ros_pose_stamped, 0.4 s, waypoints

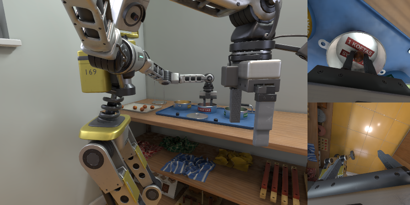R 376 -413 212, 0 0 -100, 0 -100 0, 110. L 478 480 25, 0 0 -100, 98 -22 0, 29. Base. Camera 239 -756 332, -10 97 -20, 99 10 -4
right_pose: {position: {x: 0.3760, y: -0.4132, z: 0.2120}, orientation: {x: -1.000, y: 0.000, z: 0.000, w: 0.000}}
right_gripper: {position: 0.1100}
left_pose: {position: {x: 0.4778, y: 0.4798, z: 0.0249}, orientation: {x: 0.779, y: 0.626, z: -0.001, w: 0.000}}
left_gripper: {position: 0.0288}
base: {forward: 0.0000, left: 0.0000, turn_left: 0.000}

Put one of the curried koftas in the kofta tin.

left_pose: {position: {x: 0.4780, y: 0.4797, z: 0.0290}, orientation: {x: 0.780, y: 0.626, z: -0.001, w: 0.000}}
left_gripper: {position: 0.0368}
base: {forward: -0.0003, left: -0.0001, turn_left: 0.000}
